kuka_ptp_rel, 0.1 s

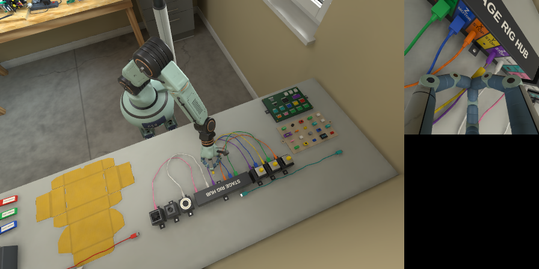R joints -32 30 118 84 -26 20, 487 204 57, 56 -9 -82, 13 -97 20, 0, tips 0 -9 133, 5 3 131, -7 6 134. Torso joints 282. Base. Camera 742 89 1019, -42 13 -90, 38 92 -4

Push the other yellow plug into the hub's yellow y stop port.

PTP_REL {A1 1.37, A2 0.92, A3 -0.66, A4 -6.97, A5 2.16, A6 2.96}
GRIP(11.1)
SET_thumb({thumb_x 0.0, thumb_y 1.0, thumb_z -1.0})
SET_index({index_x -1.0, index_y -0.5, index_z -1.0})
